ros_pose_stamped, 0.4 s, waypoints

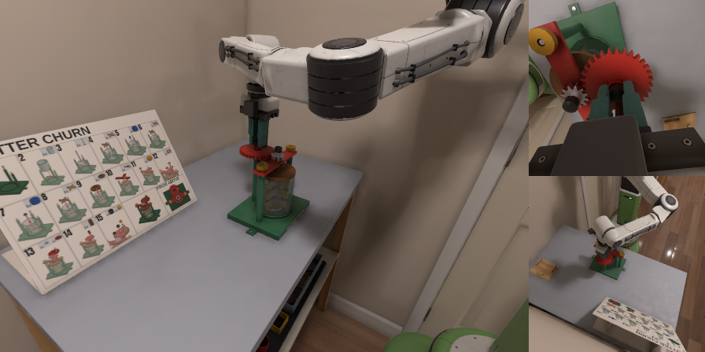R 737 132 216, 0 -1 -100, 100 -7 0, 19. Base. Camera 359 724 472, 45 -76 -46, -84 -53 6
pose: {position: {x: 0.7373, y: 0.1316, z: 0.2163}, orientation: {x: 0.733, y: 0.680, z: -0.004, w: 0.001}}
gripper: {position: 0.0187}
base: {forward: 0.0000, left: 0.0000, turn_left: 0.000}

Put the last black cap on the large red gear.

pose: {position: {x: 0.7373, y: 0.1315, z: 0.2159}, orientation: {x: 0.733, y: 0.680, z: -0.004, w: 0.001}}
gripper: {position: 0.0337}
base: {forward: 0.0000, left: -0.0001, turn_left: 0.000}
